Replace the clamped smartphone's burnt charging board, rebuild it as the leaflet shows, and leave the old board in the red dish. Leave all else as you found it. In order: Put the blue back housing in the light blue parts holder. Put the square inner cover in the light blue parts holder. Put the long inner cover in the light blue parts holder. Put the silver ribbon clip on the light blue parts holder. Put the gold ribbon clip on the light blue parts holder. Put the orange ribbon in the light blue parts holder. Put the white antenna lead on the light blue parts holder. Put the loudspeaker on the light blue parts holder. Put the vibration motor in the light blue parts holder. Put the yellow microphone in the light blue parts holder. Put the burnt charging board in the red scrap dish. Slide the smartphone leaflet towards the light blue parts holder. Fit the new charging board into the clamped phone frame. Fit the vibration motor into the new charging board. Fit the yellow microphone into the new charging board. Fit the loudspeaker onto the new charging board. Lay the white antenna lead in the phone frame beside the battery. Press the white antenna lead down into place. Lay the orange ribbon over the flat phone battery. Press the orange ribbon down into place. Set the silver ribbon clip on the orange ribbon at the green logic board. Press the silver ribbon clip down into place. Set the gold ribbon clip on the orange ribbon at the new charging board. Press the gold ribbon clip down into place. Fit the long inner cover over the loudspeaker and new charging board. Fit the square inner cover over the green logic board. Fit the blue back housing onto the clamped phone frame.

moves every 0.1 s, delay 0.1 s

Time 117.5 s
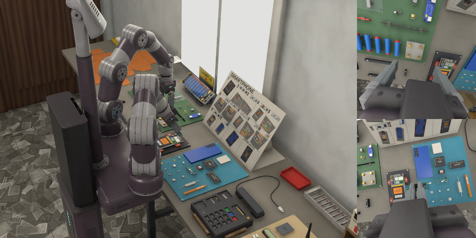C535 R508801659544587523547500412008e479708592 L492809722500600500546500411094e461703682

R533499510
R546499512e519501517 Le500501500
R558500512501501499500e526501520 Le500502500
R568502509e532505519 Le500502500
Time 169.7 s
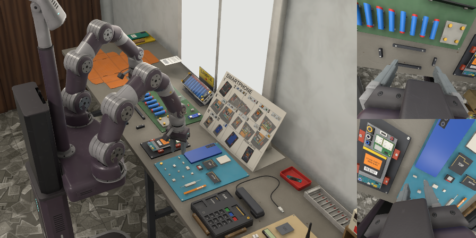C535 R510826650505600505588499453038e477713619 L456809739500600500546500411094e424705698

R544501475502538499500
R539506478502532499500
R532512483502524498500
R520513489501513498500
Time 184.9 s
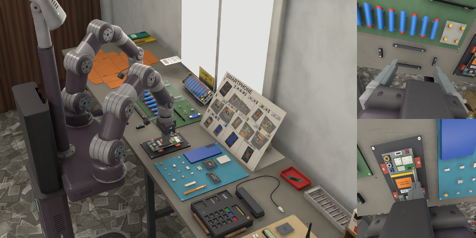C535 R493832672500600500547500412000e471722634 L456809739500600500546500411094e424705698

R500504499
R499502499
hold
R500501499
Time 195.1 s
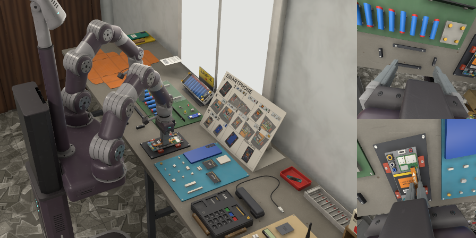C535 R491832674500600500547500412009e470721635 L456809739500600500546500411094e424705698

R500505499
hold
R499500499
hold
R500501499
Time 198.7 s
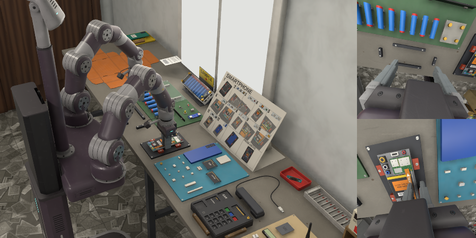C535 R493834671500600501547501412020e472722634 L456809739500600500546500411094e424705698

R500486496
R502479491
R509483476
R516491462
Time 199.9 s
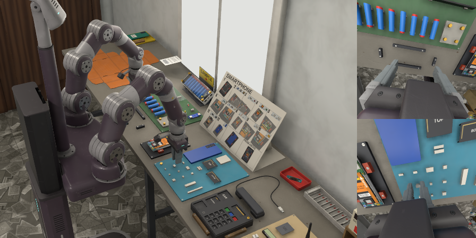C535 R506833642500600500547500412020e480716618 L456809739500600500546500411094e424705698

hold
hold
hold
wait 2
R495506496500502500500
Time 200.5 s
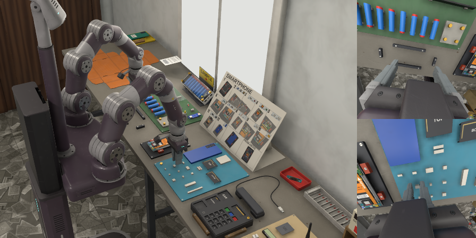C535 R506833642500600500547500412020e481716618 L456809739500600500546500411094e424705698

R490511493500503500500
R492509495500502500500
R498505498
R500503498
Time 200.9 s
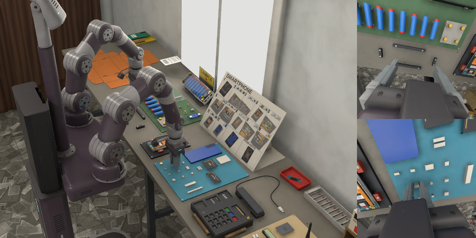C535 R503837641500600500544500410020e481718619 L456809739500600500546500411094e424705698

R500502499
hold
R499499499
R499499499
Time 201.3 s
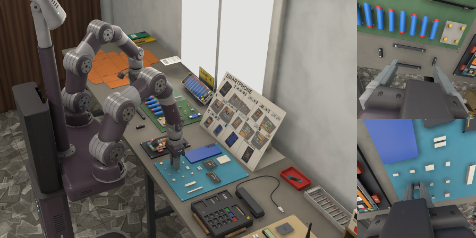C535 R503838641500600500544500410020e481718620 L456809739500600500546500411094e424705698

hold
R500500499500500500480
hold
hold
R499499499
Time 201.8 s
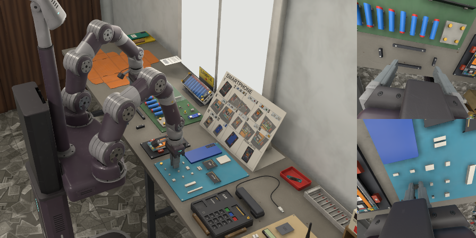C535 R503838641500600500544500410013e481718620 L456809739500600500546500411094e424705698

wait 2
R500497499
R500494499
R499486499
R499478502
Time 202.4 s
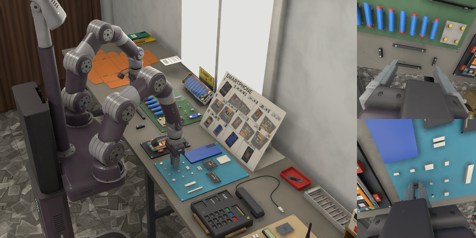C535 R503836641500600500544500410013e481717619 L456809739500600500546500411094e424705698

R499477516
R499481531
R499490541500499500500
R499497546501498500500
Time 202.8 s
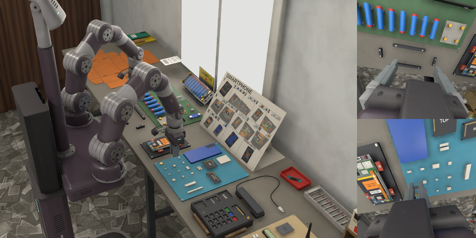C535 R503827653500600499545499410013e476714622 L456809739500600500546500411094e424705698

R499499548
R499500547501499500500
R499503541501499500500
R499506534
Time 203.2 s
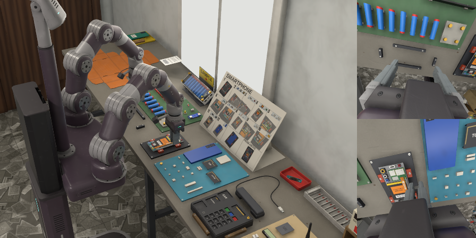C535 R503828673500600499546499411013e475722632 L456809739500600500546500411094e424705698

R499508522
R500508511
R500505503
hold
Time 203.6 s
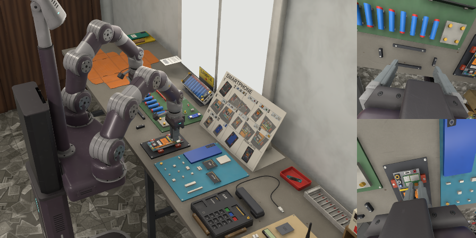C535 R503831680500600500546500411013e476727637 L456809739500600500546500411094e424705698

hold
hold
hold
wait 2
R500504499
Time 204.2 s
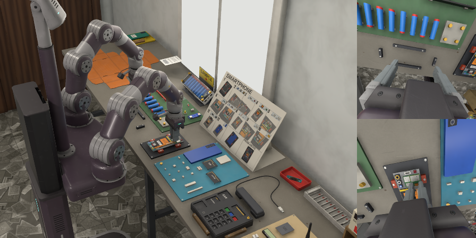C535 R503831680500600500546500411013e476727637 L456809739500600500546500411094e424705698

R500508499
R500507499
R500504499
R499502499
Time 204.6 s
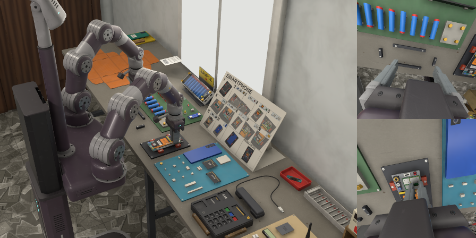C535 R503834680500600500546500411013e476729637 L456809739500600500546500411094e424705698

R500501499
hold
hold
R500500499500499500510
R500500499500499500506
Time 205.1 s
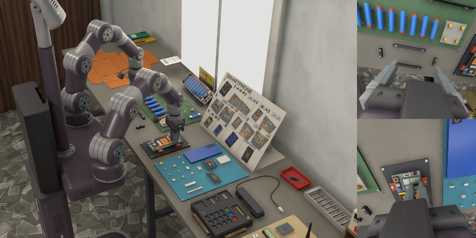C535 R503834680500600500547500412021e476729638 L456809739500600500546500411094e424705698

hold
hold
R499498499
R499496499
R501495497
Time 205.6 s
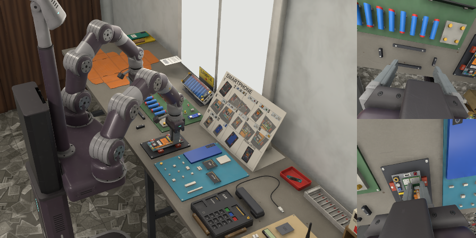C535 R503834680500600500547500412019e476729637 L456809739500600500546500411094e424705698

R502496494
R503497492
R503498492
R502500493
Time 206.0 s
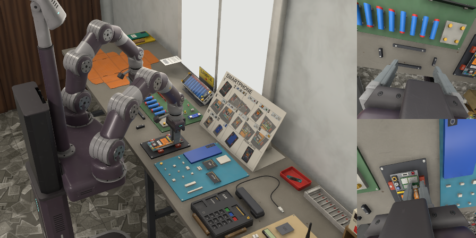C535 R504833678500600500547500412019e477727636 L456809739500600500546500411094e424705698

R501502496
R500502499
R500502499
R500502499
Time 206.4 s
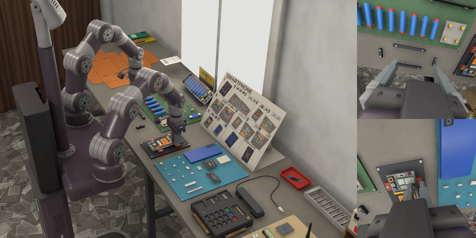C535 R504834677500600500547500412019e477727636 L456809739500600500546500411094e424705698

hold
hold
R500505499
R500509498
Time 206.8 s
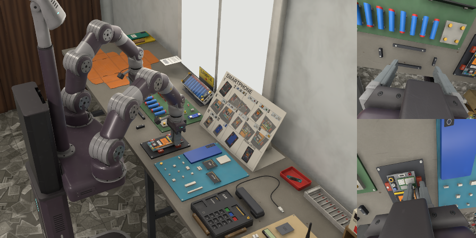C535 R504834677500600500547500412019e477728636 L456809739500600500546500411094e424705698

R500512499
R500514499
hold
R500515498
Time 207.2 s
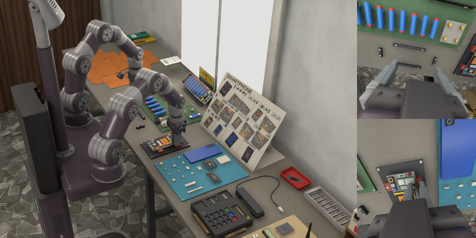C535 R504834677500600501547501412018e478728636 L455809739500600500546500411094e424705699

hold
hold
R500506499
R499497498498501499500
R499487497499502499500
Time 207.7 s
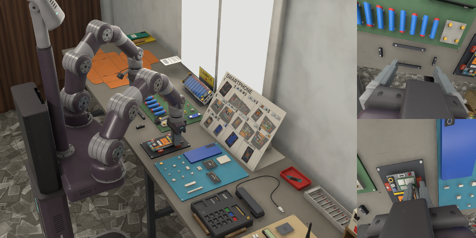C535 R504834677499600501547501412019e478728636 L456809739500600500546500411094e424705698

R497480494500504499500
R492483480500512500500
R487490467500521500500
R485495460500527500500
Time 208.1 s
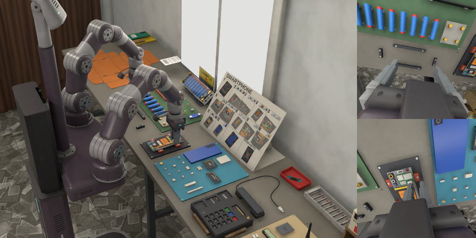C535 R503828673500600500538500408019e475722632 L456809740500600500546500411094e424705698

R485498457500529500500
R484500457499529500500
R484502459499527500500
R487508466500520500500
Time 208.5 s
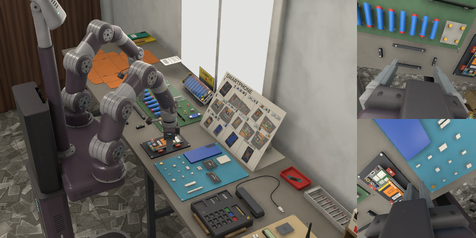C535 R495827653501600500492500400019e472712621 L456809739500600500546500411094e424705698

R491513474500512501500
R494513484499506501500
R497510492
R499505497
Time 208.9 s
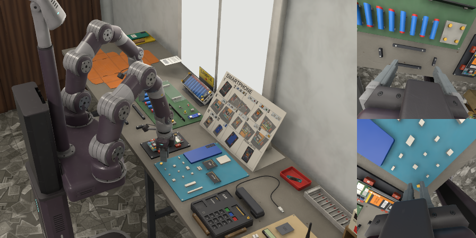C535 R492832644500600500476500403019e472713620 L456809739500600500546500411094e424705698

hold
R499499499
hold
hold
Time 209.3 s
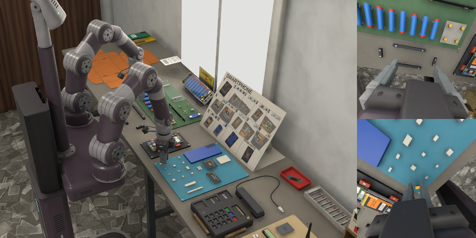C535 R492834644500600500476500403019e473713620 L456809739500600500546500411094e424705698

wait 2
R493505500501501500500
R488511501501502500500
R491509500500502499500
R497505499
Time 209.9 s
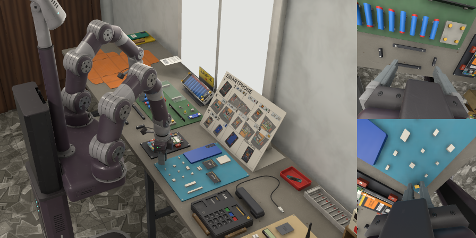C535 R489836644500600500474500403019e472715622 L456809739500600500546500411094e424705698

R500503499
R500502499
hold
hold
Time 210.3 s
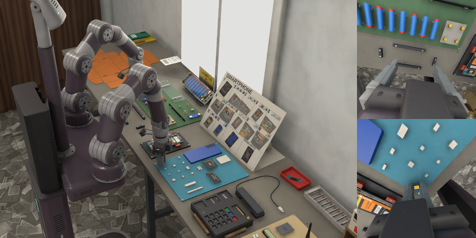C535 R488838644501600500473500404019e472716623 L456809739500600500546500411094e424705698

hold
R500499499500500500481
hold
hold
hold
